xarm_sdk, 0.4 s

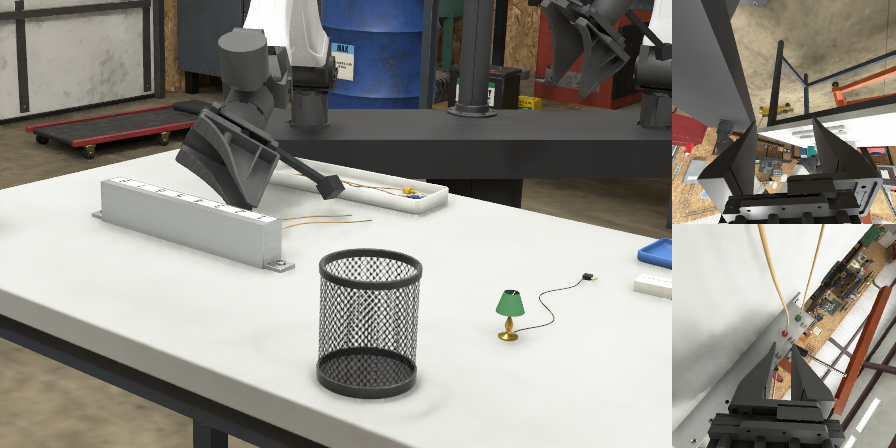R 679 -431 42, 91 -26 -32, 40 42 81, 22. L 270 68 109, 4 -62 -78, 97 21 -13, 75. Camera 1857 -494 389, -95 13 -30, 13 99 3
right.set_servo_cartesian([678.9, -431.0, 41.7, 111.2, 29.1, 84.8])
right.set_gripper_position(246)
left.set_servo_cartesian([269.6, 67.7, 109.4, -170.9, 37.7, 108.0])
left.set_gripper_position(850)

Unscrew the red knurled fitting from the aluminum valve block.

right.set_servo_cartesian([690.9, -420.8, 28.9, 111.5, 28.7, 85.1])
left.set_servo_cartesian([269.5, 67.7, 109.5, -170.9, 37.7, 108.0])
